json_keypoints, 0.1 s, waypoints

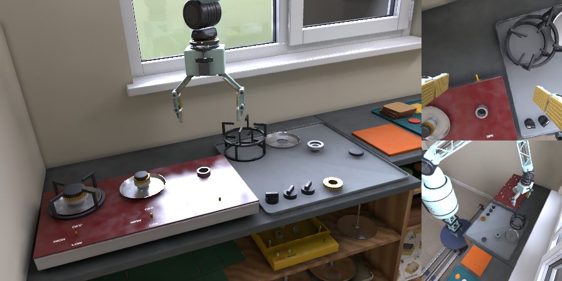R 434 -672 945, 1 0 -100, -92 39 -1, 176. Base. Camera 749 416 1409, -25 -87 -43, -95 31 -7
{"arm": {"points": [432.4, -672.1, 1065.5, 523.9, -709.7, 946.2, 343.3, -633.5, 944.8]}, "base": [0.0, 0.0, 0.000]}

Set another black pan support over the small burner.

{"arm": {"points": [345.6, -716.7, 1065.5, 428.9, -767.7, 945.2, 261.8, -665.3, 945.8]}, "base": [0.3, -0.1, 0.000]}
